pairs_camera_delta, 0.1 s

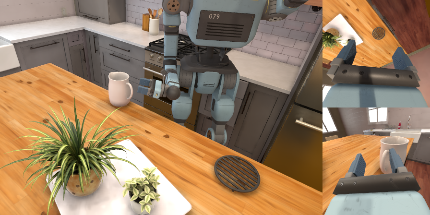R -104 -114 1091, -97 -22 -12, 5 -65 76, 62. L 266 -403 701, -7 82 56, 100 5 5, 94. Camera 684, 7 -82 -56

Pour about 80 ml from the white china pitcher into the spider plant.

R: position x=-8 y=+3 z=+5 rotation rx=-4.7 ry=+6.2 rz=+1.0 | L: position x=+0 y=+0 z=+0
